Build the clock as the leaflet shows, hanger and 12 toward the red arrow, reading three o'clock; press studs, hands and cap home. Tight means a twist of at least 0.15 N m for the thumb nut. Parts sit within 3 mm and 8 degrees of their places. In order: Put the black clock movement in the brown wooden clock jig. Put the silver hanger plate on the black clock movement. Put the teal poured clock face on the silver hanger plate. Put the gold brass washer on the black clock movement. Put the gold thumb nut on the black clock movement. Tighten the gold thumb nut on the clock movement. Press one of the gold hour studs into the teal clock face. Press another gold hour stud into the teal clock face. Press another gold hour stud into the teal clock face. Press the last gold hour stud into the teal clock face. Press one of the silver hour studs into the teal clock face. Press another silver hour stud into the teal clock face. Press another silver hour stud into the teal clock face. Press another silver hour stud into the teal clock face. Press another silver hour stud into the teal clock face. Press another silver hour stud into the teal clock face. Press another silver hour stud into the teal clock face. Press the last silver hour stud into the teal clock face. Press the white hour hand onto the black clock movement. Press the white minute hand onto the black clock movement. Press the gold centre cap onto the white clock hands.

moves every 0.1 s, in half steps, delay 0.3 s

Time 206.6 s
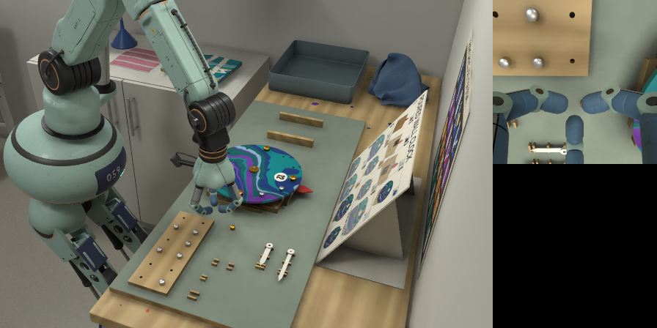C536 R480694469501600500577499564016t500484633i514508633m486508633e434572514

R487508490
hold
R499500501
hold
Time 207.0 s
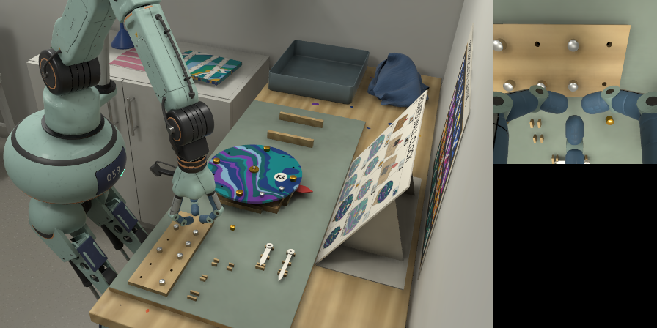C536 R472695464500600500577500564016t500484633i514508633m486508633e432572512

hold
hold
R501512501500502500500
R503524503
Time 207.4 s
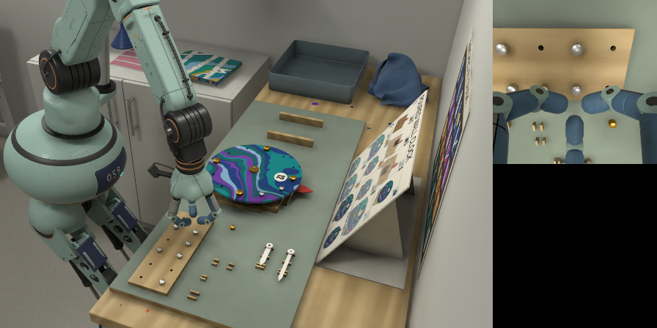C536 R472695464500600500577500564016t500484633i514508633m486508633e432572512

R501534501
R501536499
R500532500
R501522501
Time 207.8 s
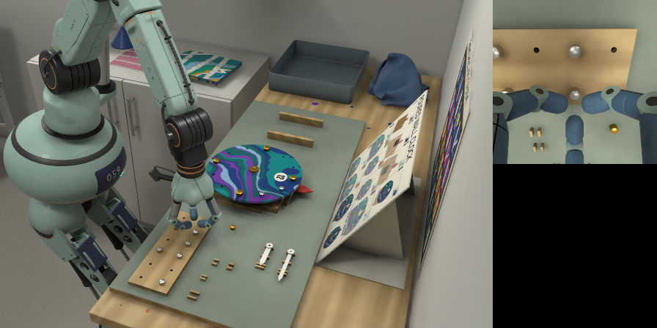C536 R472699464500600500578500563016t500484633i514508633m486508633e433573511

R500512500
hold
hold
Rt500505500i496497500m504498500
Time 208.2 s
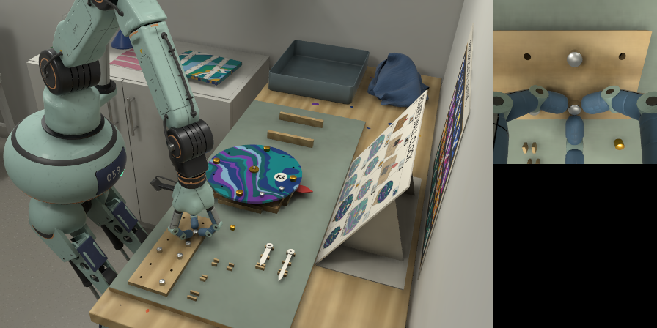C536 R472705464500600500578500563016t500484633i514508633m486508633e436577508

hold
Rt500505500i496497500m504498500
Rt500505500
Rt500501498i497499498m503499498
Rt500503497i494497496m505497496
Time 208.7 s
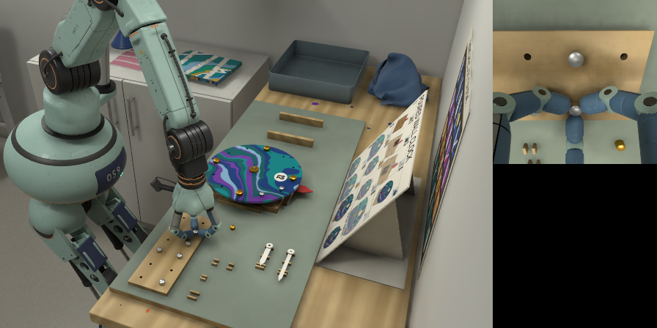C536 R472705464500600500578500563009t500488633i511506633m488507633e436577508

Ri494496495
Rm505497496
Ri495497496
hold
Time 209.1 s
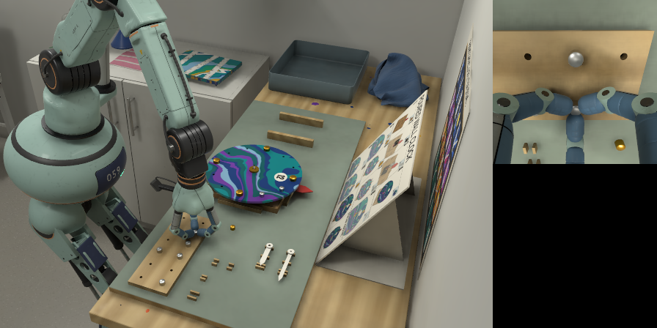C536 R472705464500600500578500563008t500489632i510506633m489506632e436577508

Ri495498497
R500498500
R500492500
R501482501
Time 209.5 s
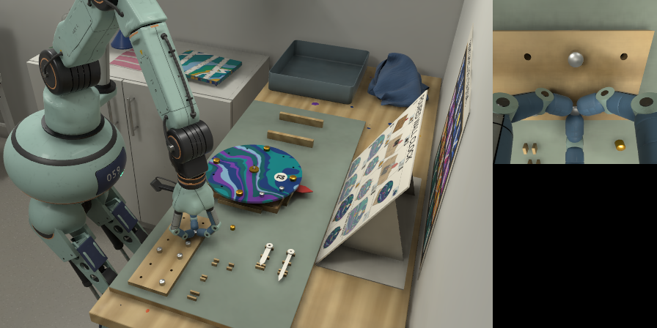C536 R472705464500600500578500563007t500489632i510505632m489506632e436577508

R501470504
R503460511
R510456530
R519460549
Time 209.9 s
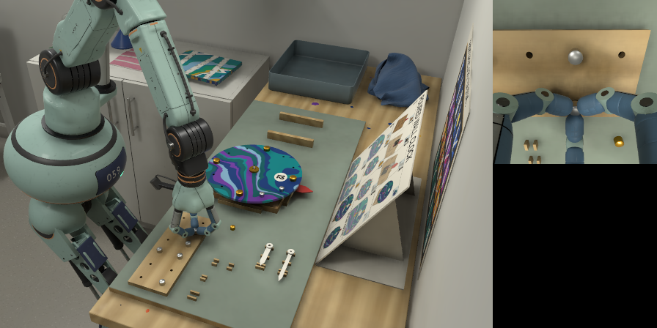C536 R473703464500600500578500563007t500489632i510506632m489506632e435576509

R528472569
R534484583
R535494584
R532498579
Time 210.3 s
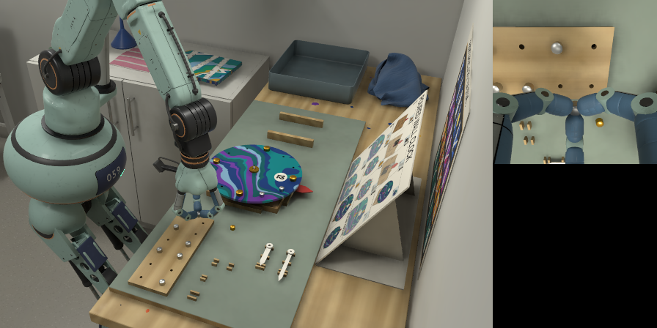C536 R476694472500600500578500563007t500489632i510506632m489506632e432569518

R527500567
R523500556
R516500544
R512500531501500499500
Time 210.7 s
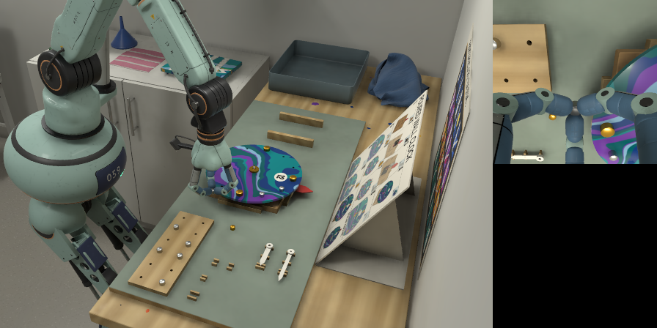C536 R482692488500600499578501563007t500489632i510506632m489506632e433567524

R507500515
hold
R500500500
hold
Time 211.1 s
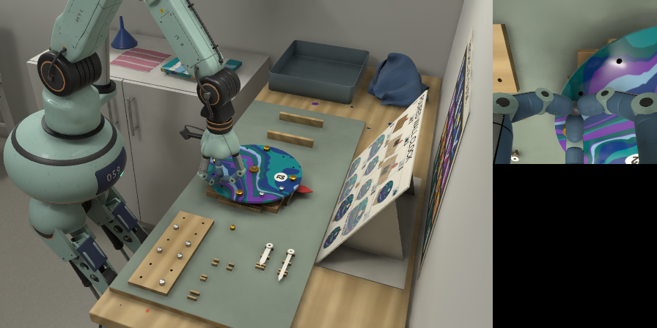C536 R486692499500600500578500563007t500489632i510506632m489506632e434566529

hold
R500504500
R499506501
R499510501
R499514501
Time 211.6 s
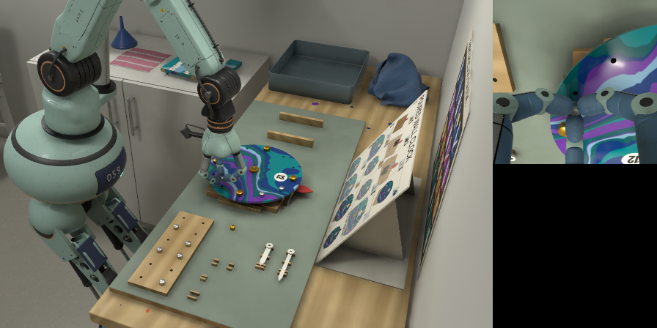C536 R486692499500600500578500563007t500489632i510506632m489506632e434566528

R500516500
R500516500
R500514500
R500510500
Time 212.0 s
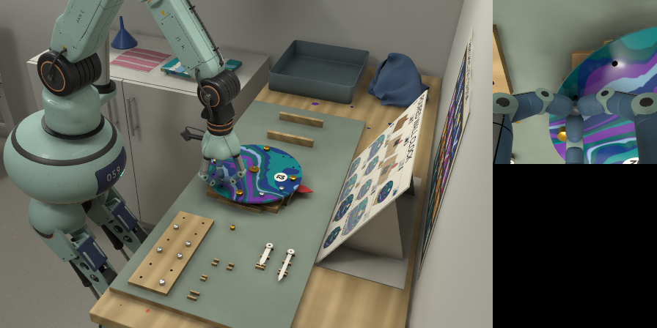C536 R486695499500600500578500563007t500489632i510506632m489506632e436568528

hold
R500502500
hold
hold
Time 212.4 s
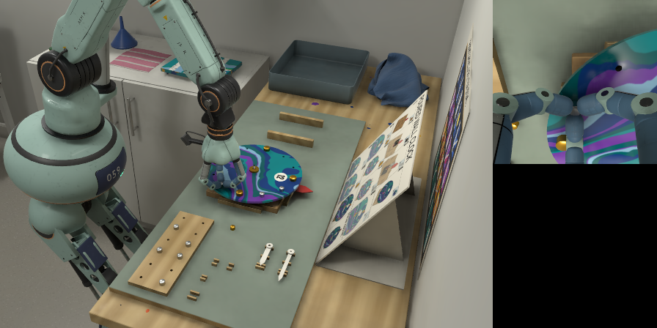C536 R486697499500600500578500563007t500489632i510506632m489506632e437568527

Rt500505496i492495494m507496495
Rt500513490i483490485m517491486
Rt500520483i475485472m525486474
Rt500522480i472484467m528484469
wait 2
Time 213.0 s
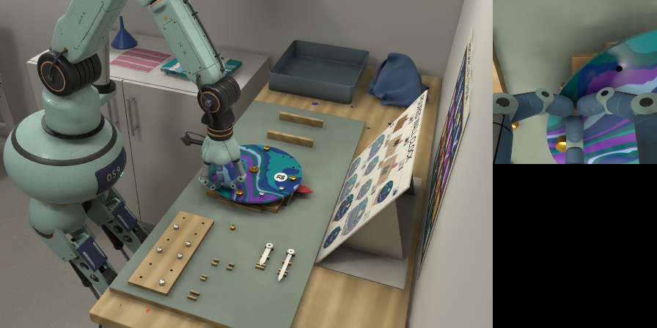C536 R486697499500600500578500563007t500489632i510506632m490506632e437569527

R501502501
R503502503
R504502504
R504504504
R504506504
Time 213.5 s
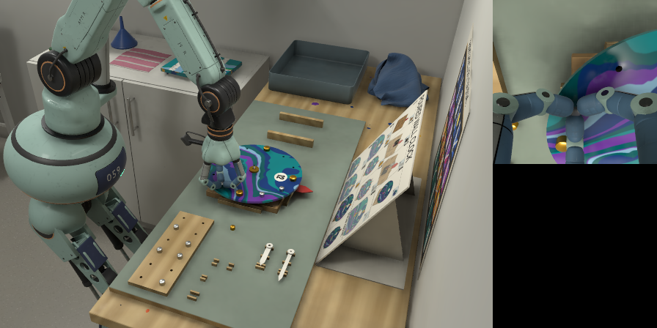C536 R486697499500600500578500563006t500489632i510505632m490506632e437569527

R507508504
R507510504
R506514506
R506518506
R504522504
R506522506
R506524506
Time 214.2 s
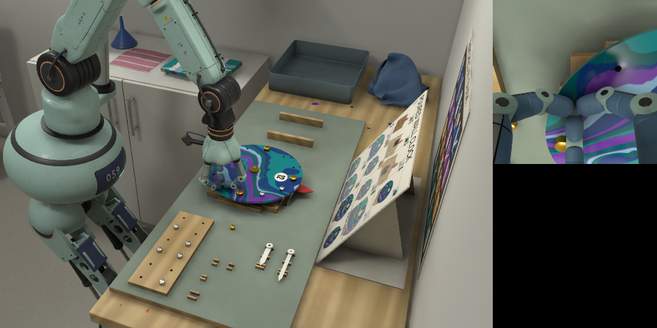C536 R486698499501600500578500563007t500489632i510505632m490505632e437569527

R506526506
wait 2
R504518504
R501512501
R500508500
R500504500t500518486i477488477m523488478
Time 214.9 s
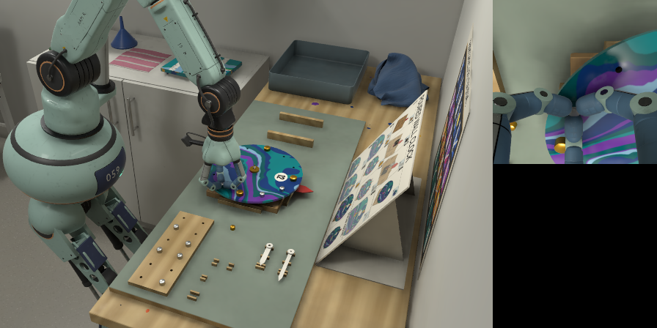C536 R486698499501600500578500563007t500488631i510504631m489505631e438569527

R499500499t500506496i491495494m509495494
R499498499t500498500i501500500m499500500
Rt500497500i502501500m498501500
R500498500
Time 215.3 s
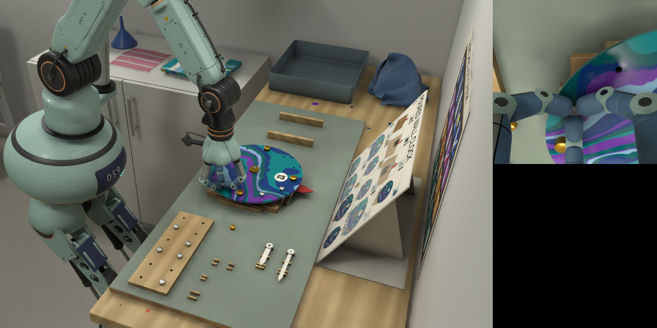C536 R486698499500600500578500563007t500488631i510505632m490505631e437569527

hold
hold
hold
R497490497
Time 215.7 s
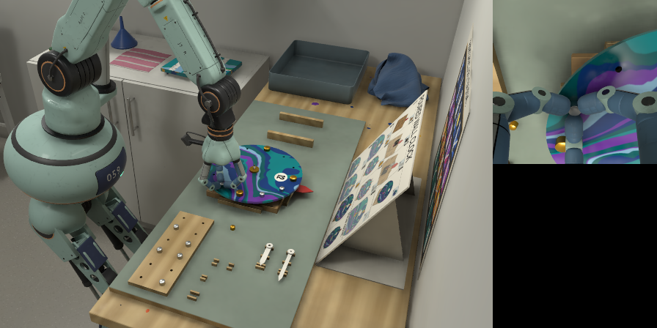C536 R486697499500600500578500563011t500486631i512506632m488506632e437569527

R493482493
R480486478i502501500m499501500
R465496458t500499501i502502501m499501501
R451502441m499502501
R442502430t500499501
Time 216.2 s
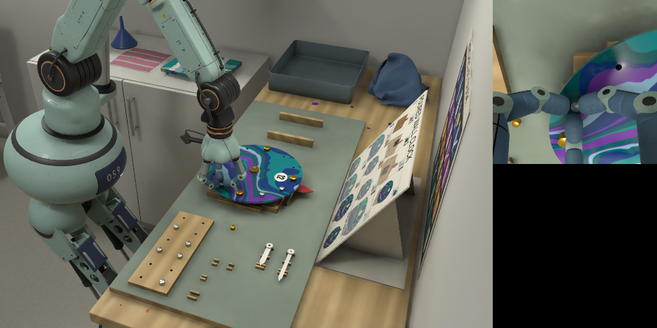C536 R485695498500600500578500563011t500486631i512506632m488506632e435567527

R438500426
R438500426
R445502436
R454502444
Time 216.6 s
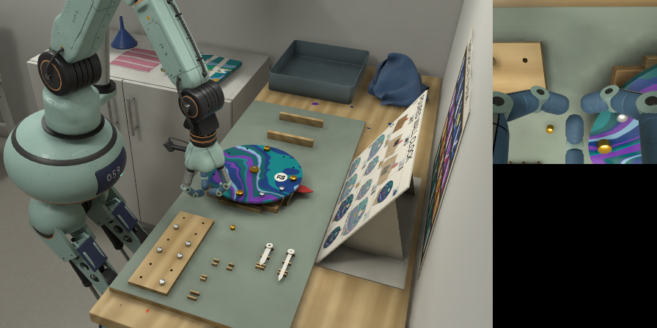C536 R474695484501600500578499563015t500485632i514507633m487508632e430567521

R467502459
R476502471499500501500
R488502486
hold
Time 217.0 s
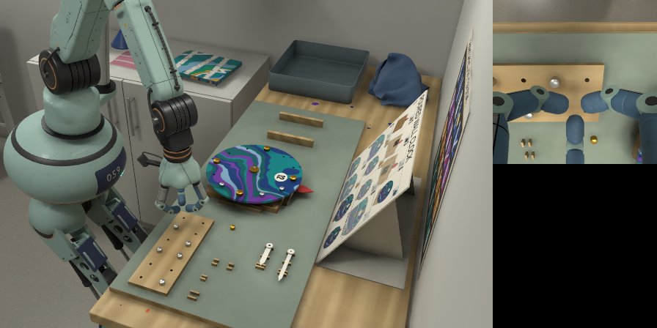C536 R463695471501600501578499563015t500485632i514507633m487508632e427567516

R500500500
hold
R500502500
R501512501
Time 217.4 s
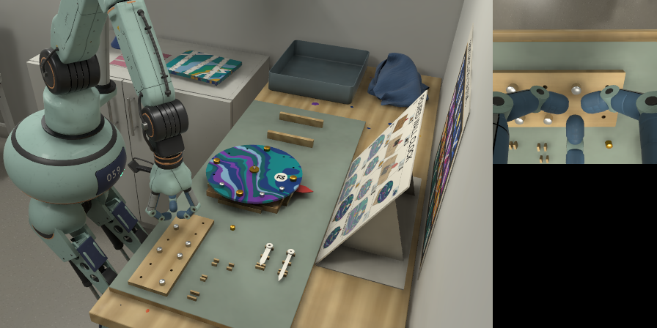C536 R460695468500600500578500563015t500485632i514507633m487508632e427567515

R503524503
R504534501
R500538500
R500530500
R500520500
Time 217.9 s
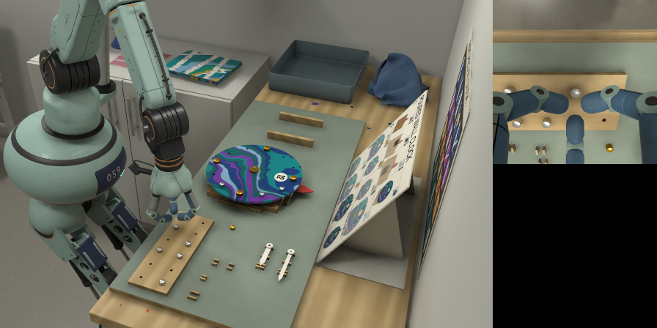C536 R461698469500600500578500563015t500485632i514507633m487508632e428569514

R500512500
hold
hold
Rt500505500i495498500m504497500
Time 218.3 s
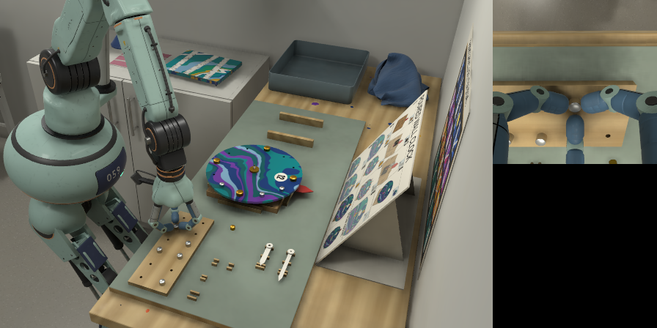C536 R461705469500600500578500563015t500485632i514507633m487508632e431572510

hold
Rt500505500i495498500m504497500
Rt500500499i499499499m501500500
R500500500t500502498i496498496m503498497
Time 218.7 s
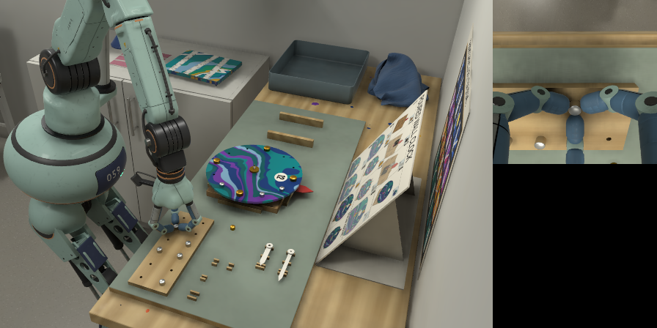C536 R461705469500600500578500563009t500488633i511506633m489506633e431572510

Rt500503497i494496495m506497495
hold
Ri495497497m505498497
hold
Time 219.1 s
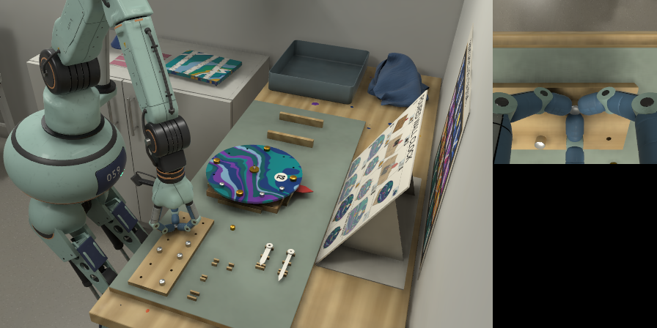C536 R461705469500600500578500563008t500488632i510506632m490506632e431572510

hold
R500492500
R500482500
R501470504
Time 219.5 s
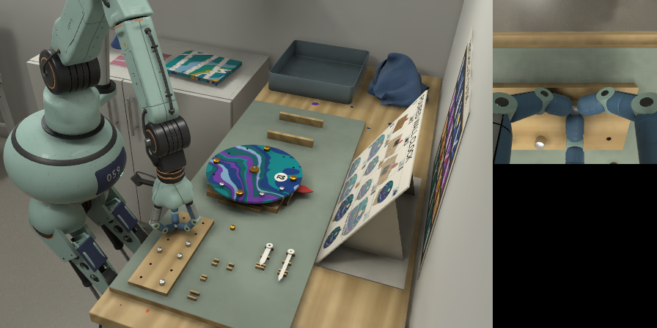C536 R461705469500600500578500563007t500488632i510506632m490506632e431572510

R504460510
R512456525
R520460545
R531472566
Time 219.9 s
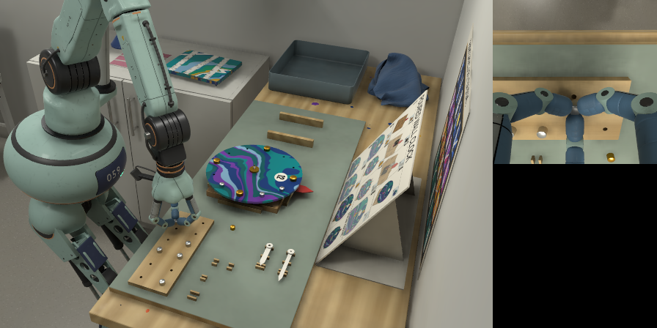C536 R461700469500600500578500563007t500488632i510506632m490506632e429570512

R538484581
R541492590
R541498587
R539500583
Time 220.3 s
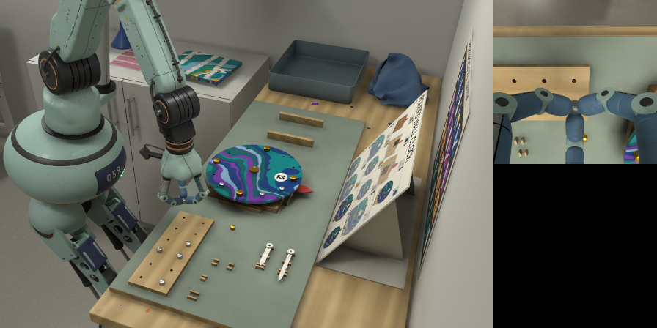C536 R468692483500600499578500563007t500488632i510506632m490506632e427564523

R537500577
R529500565
R523500553
R519500541
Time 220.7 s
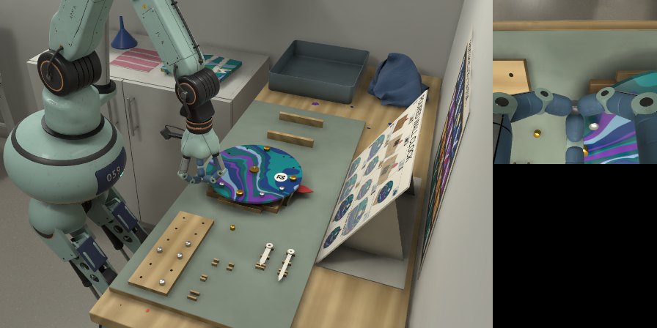C536 R475692499500600499578501563007t500488632i510506632m490506632e428563529

R513500529
R507500515m504497497
hold
hold
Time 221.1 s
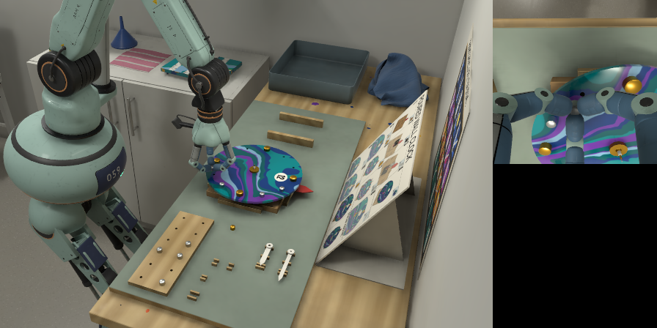C536 R480692511500600499578501563007t500488632i510506632m490506632e430562534

hold
R500504500
R499508499
R499510499
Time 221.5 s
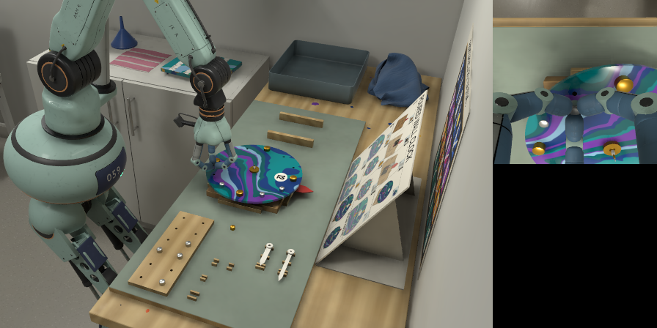C536 R481692511500600500578500563007t500488632i510506632m490505632e430562534

R500512500
R500516500
R501516499
R501514499
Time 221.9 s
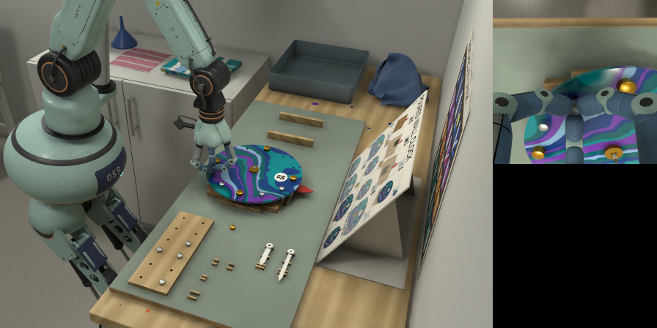C536 R480694511500600500578500563007t500488632i510506632m490505632e431563534

R500510500
hold
hold
R500502500t500505497i493495495m507496495
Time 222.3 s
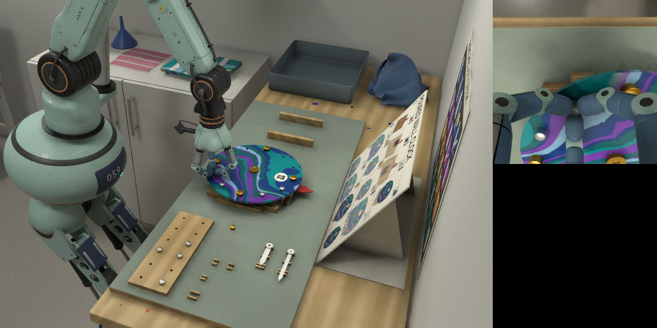C536 R481697511500600500578500563007t500488632i510506632m490505632e433565533

Rt500513491i484490486m517491486
Rt500520483i475485473m525486473
Rt500523480i473484468m528484469
hold
Rt500522480
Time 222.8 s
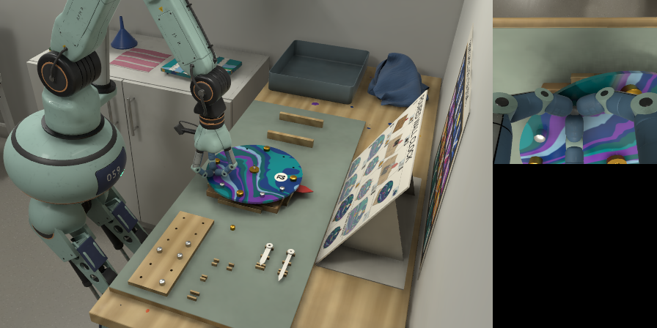C536 R481697511500600500578500563007t500489632i510505632m490505632e433565533

R501502501m528484468
R504502501
R504504501
R504504501
R504506501
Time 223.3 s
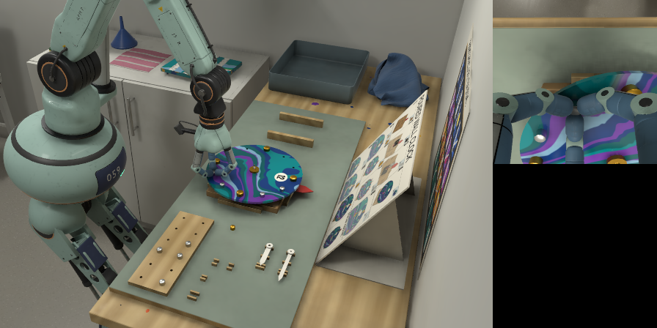C536 R481697511500600500578500563006t500489632i510506632m490506632e433565533

R507508501
R507510501
R504514501
R504518501
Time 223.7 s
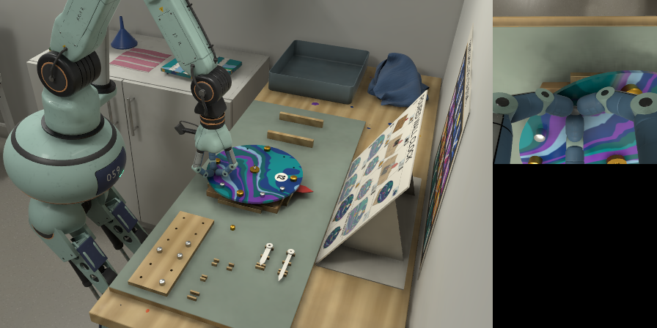C536 R481697511500600500578500563007t500489632i510505632m490506632e434565533

R504522501i472484467
R504524501
R504526501
hold
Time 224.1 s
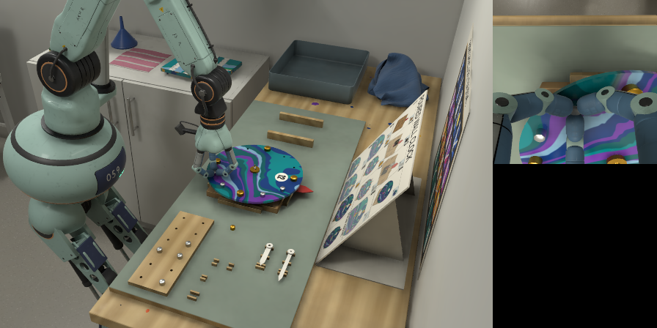C536 R481698511500600500578500563007t500489631i511505632m490506631e434565532

hold
R504518501
R501512501
R500508500
R497504500t500518486i476487477m522487478
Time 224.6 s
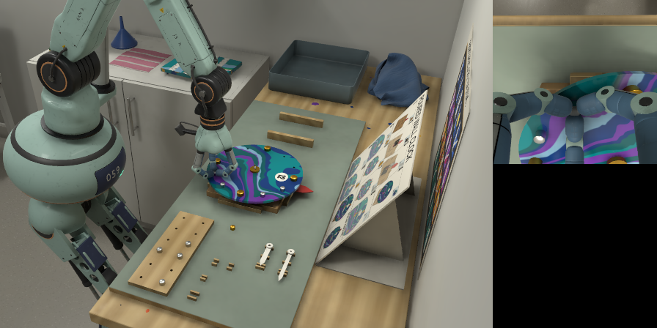C536 R481698511500600500578500563007t500488631i511505631m490505631e434565532

R497500500t500506496i491495494m509495494
R497498500t500499500i501500500m499500500
R497498500t500497500i502501500m498501500
hold
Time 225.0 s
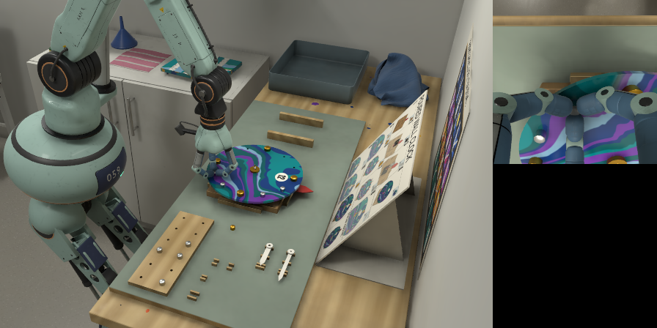C536 R481698511500600500578500563007t500488631i510505632m490505631e434565533

hold
hold
Rm500500499
hold
R500498500
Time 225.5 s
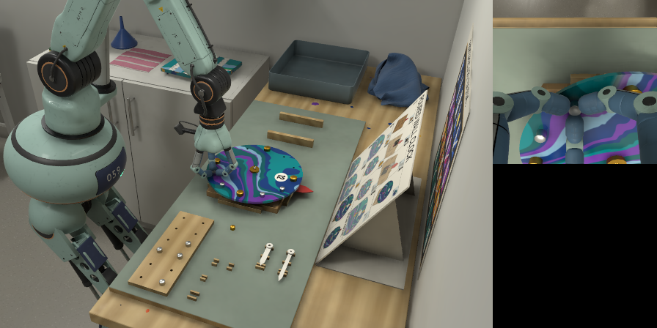C536 R481697511500600500578500563012t500485631i512506632m488507631e433565533

R499488499
R498480493i501501500m499501501
R494482475
R491490452t500499501i501502500m498501501
R486494434m499501501
R483498420
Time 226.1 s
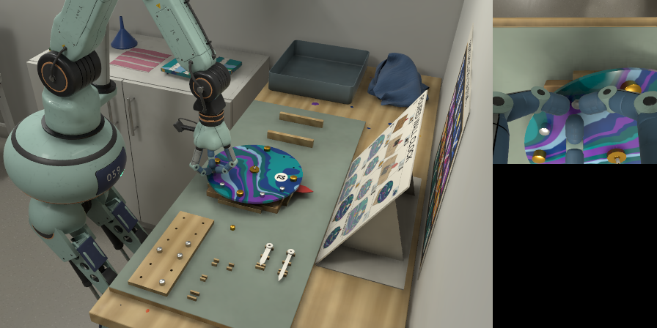C536 R480694509500600500578500563012t500485631i513506632m488507631e431564533

R480500408
R479500404
R480500400
R480502400
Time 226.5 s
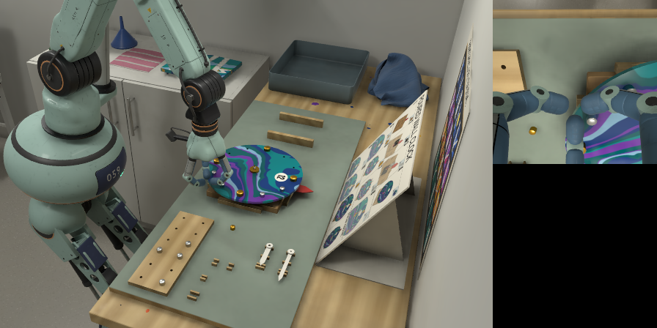C536 R477693492500600500578500563015t500485632i513508632m487508632e431565526

R480502406m499500500
R482502413
R485504424
R485506438
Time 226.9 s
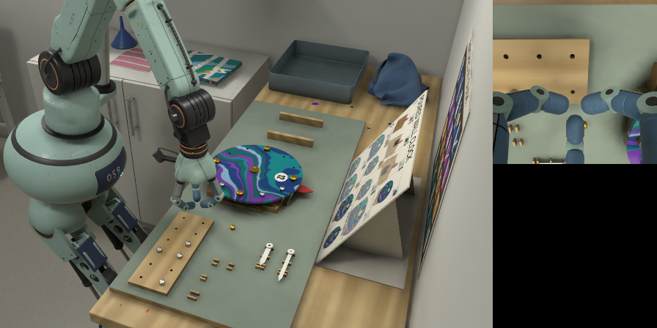C536 R472693470500600501578499563015t500485632i513508632m487508632e431569516

R491508455
R492510470
R497506486
hold
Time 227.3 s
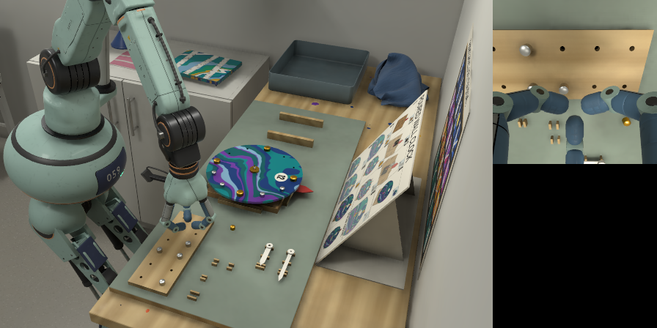C536 R469694457500600501578499563015t500485632i513508632m486508632e431573510

R500500500
hold
R500502500
R501512501
R503524503
